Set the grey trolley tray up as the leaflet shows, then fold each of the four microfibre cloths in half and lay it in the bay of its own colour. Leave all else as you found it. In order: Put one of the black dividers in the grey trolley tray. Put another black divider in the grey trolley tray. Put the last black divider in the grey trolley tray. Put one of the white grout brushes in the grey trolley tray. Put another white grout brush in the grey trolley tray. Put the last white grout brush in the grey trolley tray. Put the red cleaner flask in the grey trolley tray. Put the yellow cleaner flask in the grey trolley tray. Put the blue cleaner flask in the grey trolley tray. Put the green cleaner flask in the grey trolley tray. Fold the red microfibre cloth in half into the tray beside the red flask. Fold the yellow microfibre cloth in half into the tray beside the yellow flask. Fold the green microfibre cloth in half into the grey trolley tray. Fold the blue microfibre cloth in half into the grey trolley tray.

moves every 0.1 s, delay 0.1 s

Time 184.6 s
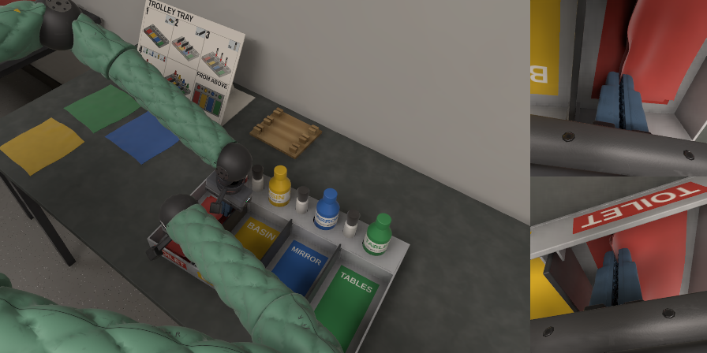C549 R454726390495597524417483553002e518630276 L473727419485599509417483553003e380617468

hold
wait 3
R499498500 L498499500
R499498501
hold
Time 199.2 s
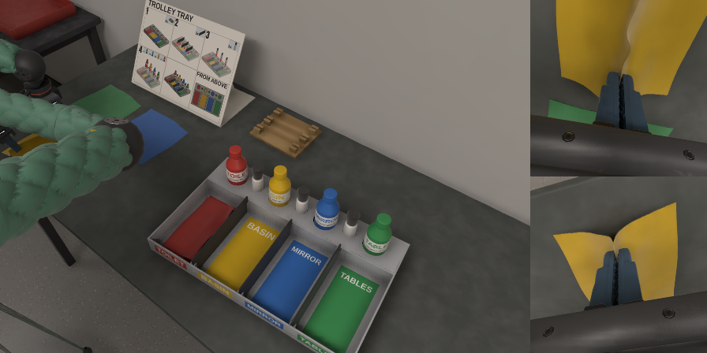C549 R314719474512598514421500562002e420654410 L335720500500600499422500562003e226601485

R501473499e499491505 L500473499
R500473499e498491505 L500473499
R499473498e498490505 L500474498
R500474498e498490505 L501474498
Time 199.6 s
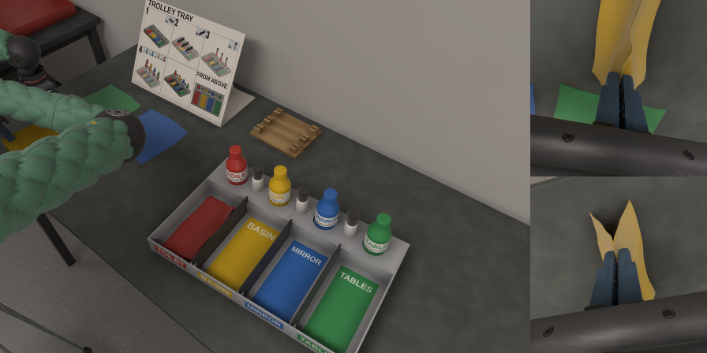C549 R313708474511598514421500562002e421650412 L335709500500600499422501562003e223598483

R502473499e499490505 L501473498
R505474496e502490504 L504474496
R509476493e507491502 L507476495
R515481490 L513481491
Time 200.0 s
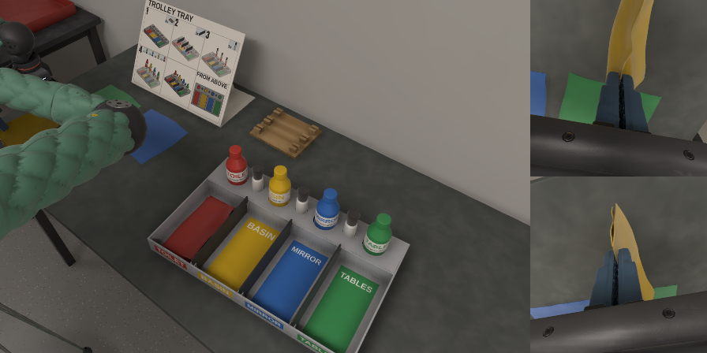C549 R315698473512598514421500562002e424645413 L336699499500600500422501562003e221595482

R521486487 L519485488
R531491481499499500500 L530490482500499500500e528496517
R540495475 L539494476
R546498472e544501481 L545496472500499501500
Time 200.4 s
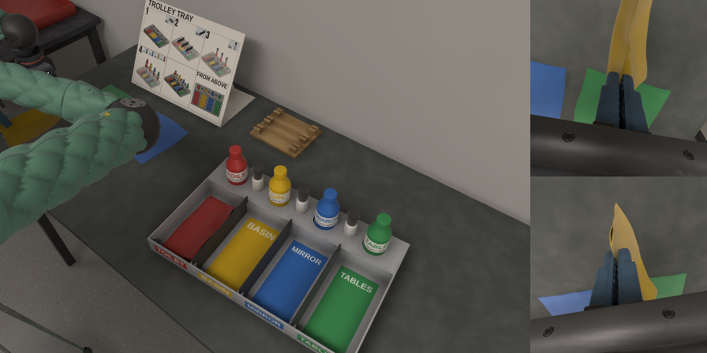C549 R325693467511598514421500561002e438645408 L346694494500600499421501562003e231594488

R545498472500499500500e543500479 L544497472500499500500
R544497472e541499478 L544498472500499500500
R544498472e542500475 L543498472500499500500
R543498473499499500500e541499474 L543498473500498500500
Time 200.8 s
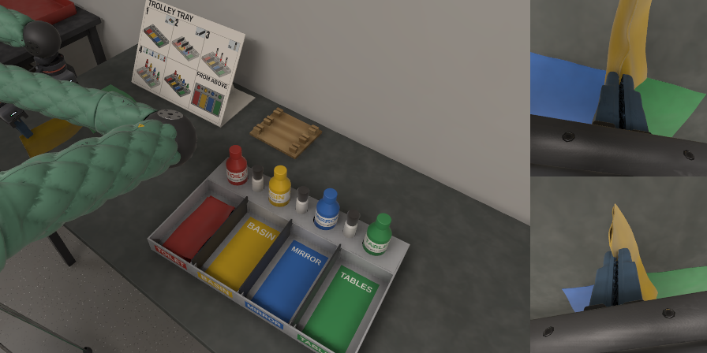C549 R344693456511598515420500560002e456645398 L365693483499600499420500560003e250593496

R545498472e542498471 L544497473
R546497472500499500500e543496468 L545497472
R545498472500499500500e540496467 L545498472500499499500
R545498472e539495465 L545498472
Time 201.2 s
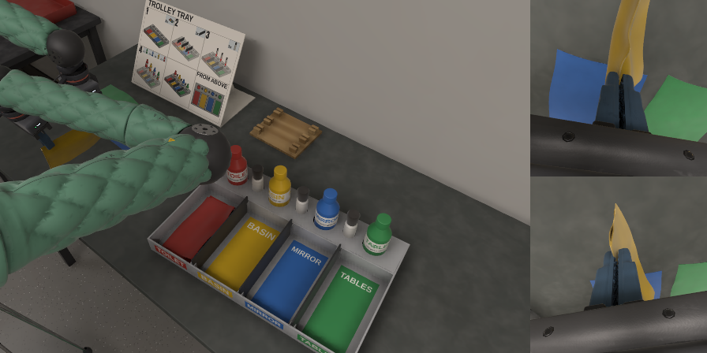C549 R363692444510598515419500559002e475643385 L383693472499600499419500559003e272594501

R544498472499499499500 L543498473500499500500
R545498472 L544497473500499500500
R544498472500499500500 L544498472e556506501
R545498472500499500500e538490455 L545497472500499499500e555505499
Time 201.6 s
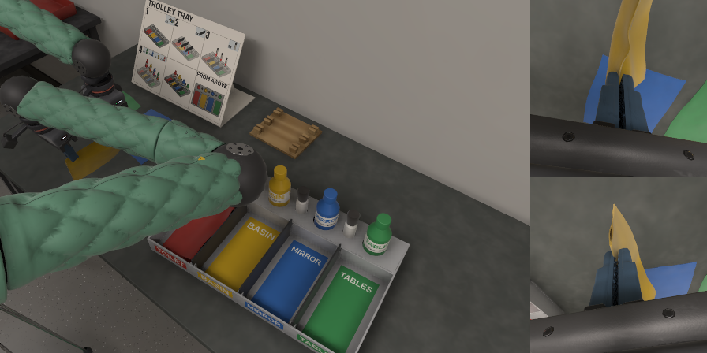C549 R382692433511598514419500558002e491641368 L402692461499600499418500558003e294596503

R546497472500499500500e536487453 L546497472e555506497
R544497473500499500500e532488452 L544497473500499500500e553507495
R543498472e530489450 L543498473500498500500e552508492
R544498472499499500500 L543498473e553507490
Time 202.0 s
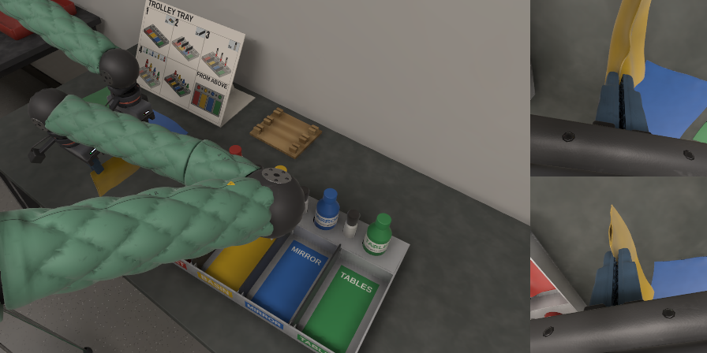C549 R401691422510598515418500557002e505636348 L421692450499600499417500556003e316597501

R544498473499498500500 L543498474
R544498473 L544497473501499499500
R544498473500499499500 L543498473
R543498473e518484443 L542498474500499500500e549507484
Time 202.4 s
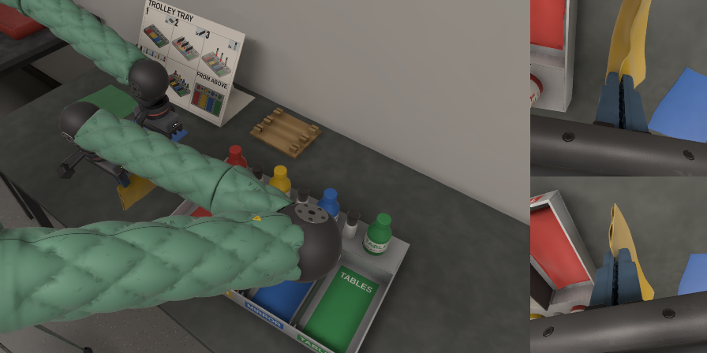C549 R420691411510598514416500555002e515630324 L440691439500600500416500555003e337599495

R539499475e514484448 L538499476e544506484
R533501479500499500500e510487454 L532500480500499499500e537508484
R526503483 L525503484e529511486
R522504487 L521504487e527510486
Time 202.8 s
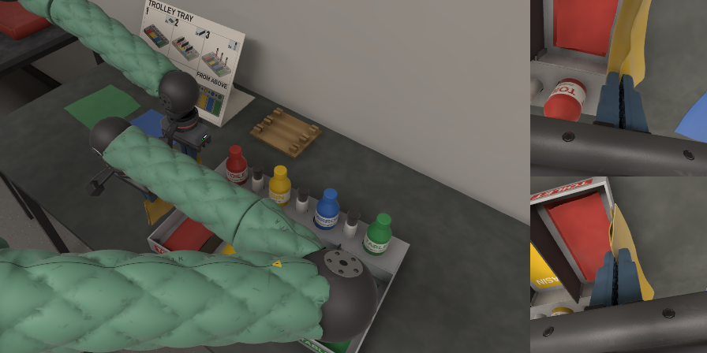C549 R436691401509598515416500554002e520625304 L456692430499600500416499554003e352601489

R522506487 L521506486e526511486
R522508486 L521508486e526512485
R522509485 L521510485
R521510485 L521510485
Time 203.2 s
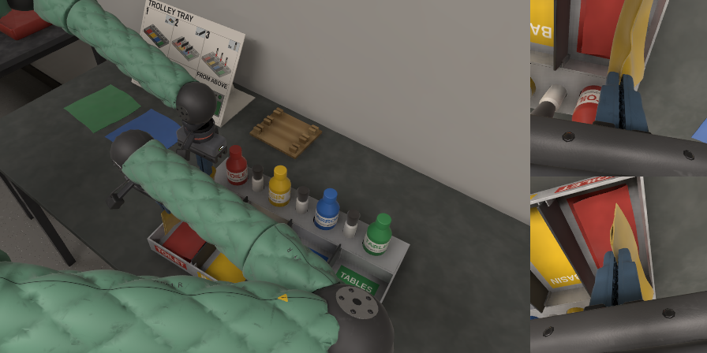C549 R446695395509598515416500554002e521623291 L465695424500600500416500554003e362604484

R520512485 L520512486
R519512486 L520512487
R519512487 L519511487e524512482
R516510489 L515509489
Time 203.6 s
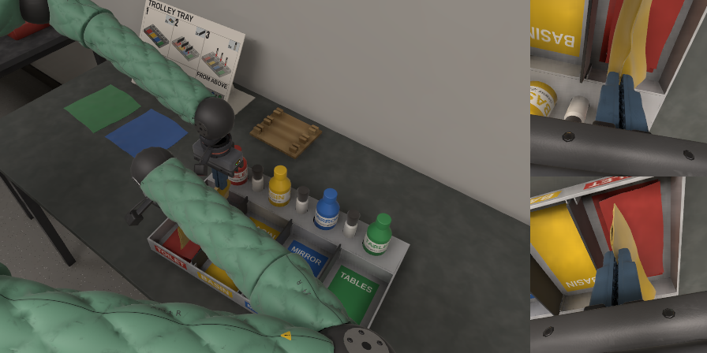C549 R456700389509598515416500554002e521622279 L474701418499600500416500554003e370609477

R511507492 L511506491
R506503495 L505504496
hold
hold
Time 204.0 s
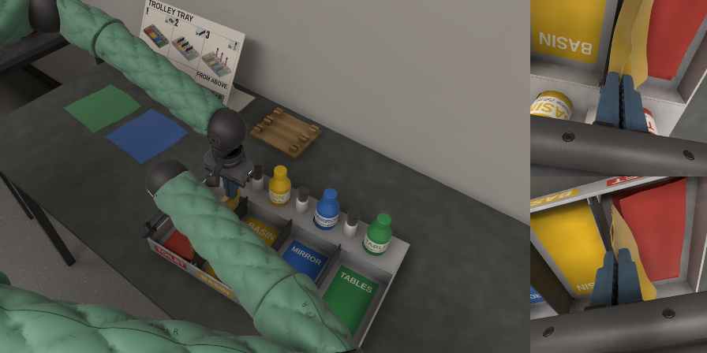C549 R460703386510598515416500554002e520622275 L479704415500600500416500554003e374610475

L498498500
hold
L499498499
R498499500
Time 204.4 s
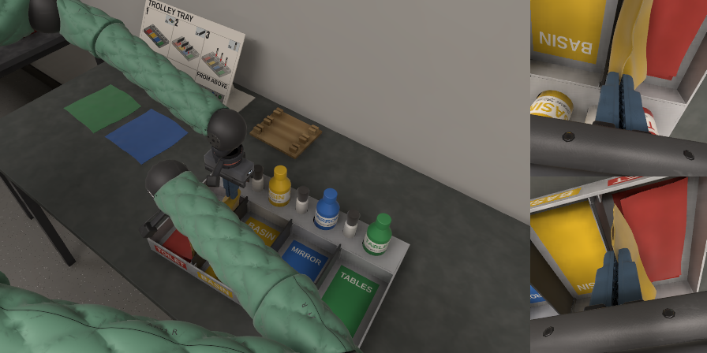C549 R460703386510598515416500554002e520622275 L479704415500600500416500554003e374610475

R497499501 L498498500
hold
hold
L498498500
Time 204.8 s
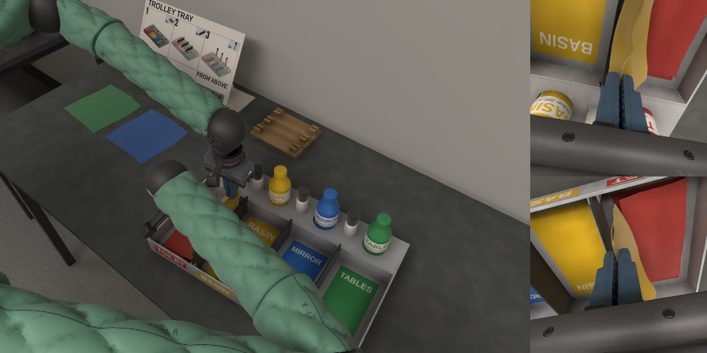C549 R460703387510598515416500554002e520622275 L479704415500600500416500554003e374610475

hold
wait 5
R501500498 L501500498
R504502496501500501500 L504502496500500501500
R507504494 L507504494501500502500
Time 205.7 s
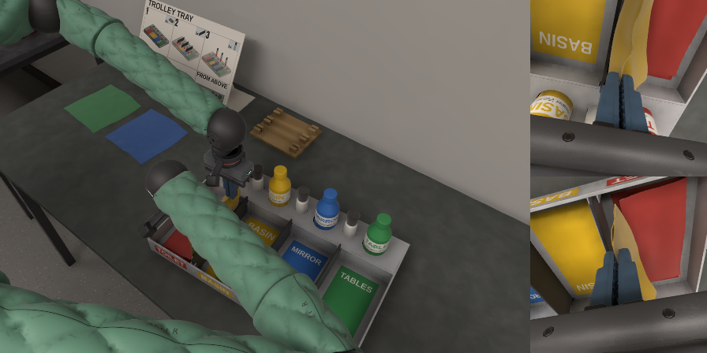C549 R460704386510598515416500554002e520622274 L479704415500600500416500554003e375611474

R509505493501500502500 L509505493
R510506492e499495488 L510506492501500501500
R510506493501500502500 L510506493501500502500
R510506493502500501500 L510506493502500502500
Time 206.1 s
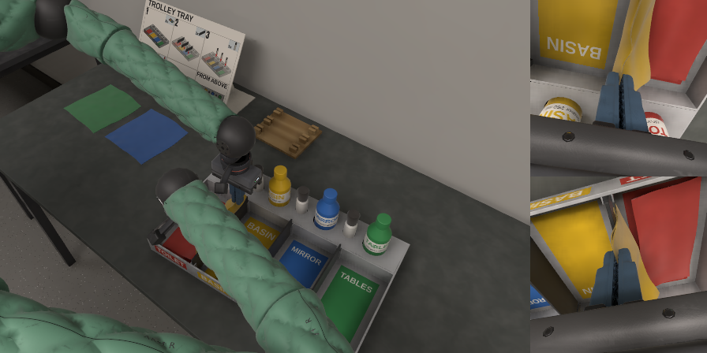C549 R465707383507598516416497554002e519620267 L484707412497600501416497554003e380613469

R509506493502500501500 L509506493
R509506493501500502500 L509506492501500501500
R509506493501500502500 L509506493501500502500
R508507494501500502500 L508507494502500502500e518506481
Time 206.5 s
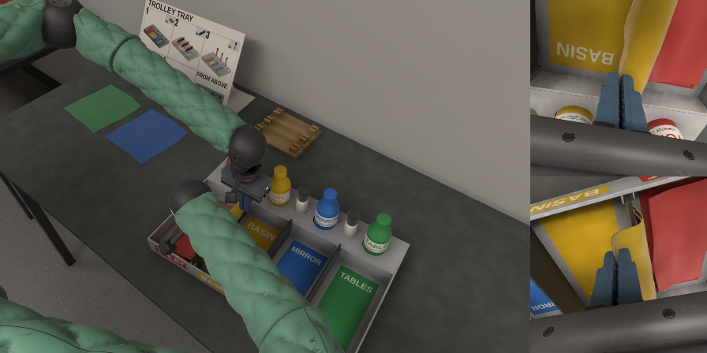C549 R469710381504598518416494554002e518619261 L488710409494600503416494554003e386615464

R508507494501500502500 L507507494
R507506495502500502500 L507506495501500501500
R506506495 L506506494501500502500
R507507494501500502500 L507507494502500502500
